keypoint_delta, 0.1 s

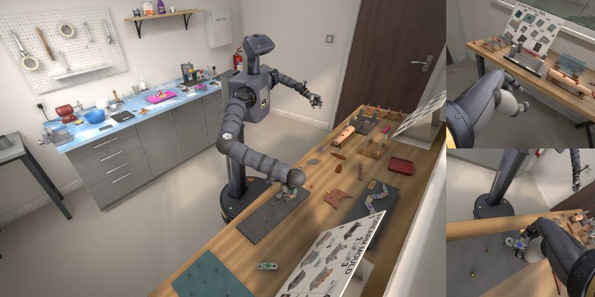R 215 769 712, 0 100 0, 6 0 100, 6, tips 14 33 124, 15 64 125, 6 45 63, -10 42 56, -22 41 51. L 649 723 1523, -2 61 -79, -100 -1 2, 15, tips 15 -26 124, 15 -68 126, 7 -43 74, -10 -40 66, -21 -39 60. Base. Camera 824, -5 56 82, 100 9 0

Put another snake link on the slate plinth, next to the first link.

R500505499499500506499500493t501512497i502488496m500500500r500500500l500500500 L500500500495500500504500500t500500500i500500500m500500500l500500499
